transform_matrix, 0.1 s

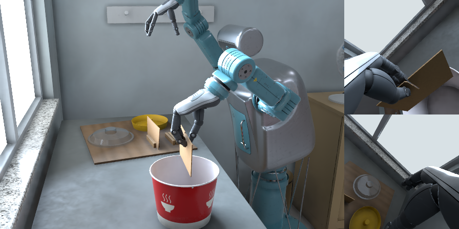R 507 -45 429, 0 0 -100, 100 0 0, 96, tips 15 -12 123, 21 106 124, 4 106 125. L 568 634 227, 6 1 -100, -100 1 -6, 0, tips 15 -41 124, 24 -53 125, 6 -53 125. Base. Camera 774 1476 574, -19 -93 -31, -98 20 0
right matrix: 0.000 1.000 0.000 0.507 1.000 0.000 0.000 -0.045 0.000 0.000 -1.000 0.429; gripper: 0.096; thumb: 0.015 -0.012 0.123; index: 0.021 0.106 0.124; middle: 0.004 0.106 0.125
left matrix: -0.012 -0.998 0.060 0.568 -1.000 0.012 0.011 0.634 -0.012 -0.060 -0.998 0.227; gripper: 0.000; thumb: 0.015 -0.041 0.124; index: 0.024 -0.053 0.125; middle: 0.006 -0.053 0.125
base: 0.000 0.000 0.000

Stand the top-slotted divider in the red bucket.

left matrix: -0.007 -0.998 0.064 0.568 -1.000 0.007 0.012 0.634 -0.012 -0.064 -0.998 0.221; thumb: 0.017 -0.060 0.116; index: 0.021 -0.043 0.121; middle: 0.005 -0.045 0.120
